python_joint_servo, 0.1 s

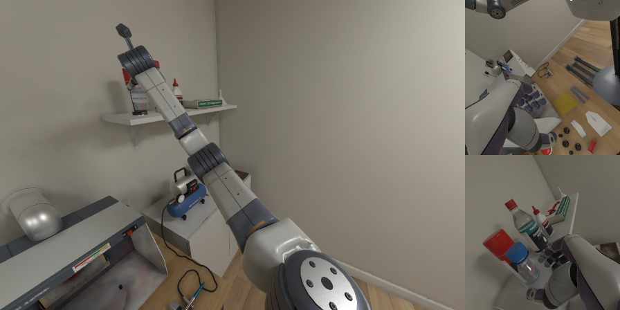R joints 98 31 -33 61 5 -84 102, 739 -456 768, 93 1 -36, 3 -100 5, 47, tips 17 11 125, 21 73 126, 3 73 126, -13 71 122, -27 66 109. L joints 107 63 -89 96 133 -89 -62, 467 265 447, 0 1 -100, 17 98 1, 50, tips 15 -14 125, 21 -80 125, 4 -80 126, -13 -80 122, -28 -82 109. Torso joints 763. Base. Head -59 22. Camera 97 -80 753, 48 -79 -38, -86 -51 0
right.servo_j([1.715, 0.539, -0.570, 1.064, 0.079, -1.463, 1.784])
right.gripper.move(0.047)
right.move_thumb(0.017, 0.011, 0.125)
right.move_index(0.021, 0.073, 0.126)
right.move_middle(0.003, 0.073, 0.126)
right.move_ring(-0.013, 0.071, 0.122)
right.move_little(-0.027, 0.066, 0.109)
left.servo_j([1.876, 1.103, -1.561, 1.670, 2.317, -1.548, -1.083])
left.gripper.move(0.050)
left.move_thumb(0.015, -0.014, 0.125)
left.move_index(0.021, -0.080, 0.125)
left.move_middle(0.004, -0.080, 0.126)
left.move_ring(-0.013, -0.080, 0.122)
left.move_little(-0.028, -0.082, 0.109)
torso.move(0.763)
base.move(0.000, 0.000, 0.000)
head.move(-1.030, 0.385)

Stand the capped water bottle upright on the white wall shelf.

right.servo_j([1.752, 0.466, -0.587, 0.866, 0.036, -1.329, 1.804])
right.gripper.move(0.032)
right.move_thumb(0.017, 0.053, 0.114)
right.move_index(0.020, 0.049, 0.118)
right.move_middle(0.005, 0.058, 0.120)
right.move_ring(-0.013, 0.067, 0.121)
left.servo_j([1.877, 1.105, -1.560, 1.672, 2.318, -1.547, -1.082])
